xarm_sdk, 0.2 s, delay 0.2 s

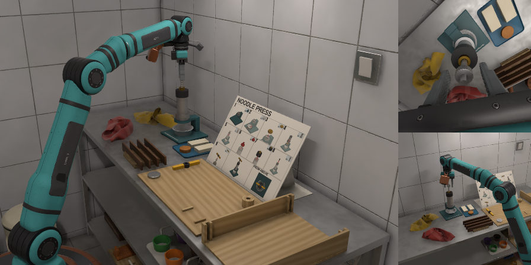R 743 457 294, 0 0 -100, -24 -97 0, 52. Camera 170 -1348 767, 32 87 -37, 94 -34 0
arm.set_servo_cartesian([743.3, 456.5, 293.8, -179.7, -0.2, -13.6])
arm.set_gripper_position(400)

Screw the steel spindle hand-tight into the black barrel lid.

arm.set_servo_cartesian([743.7, 456.1, 293.7, -180.0, -0.2, 11.8])
arm.set_gripper_position(91)
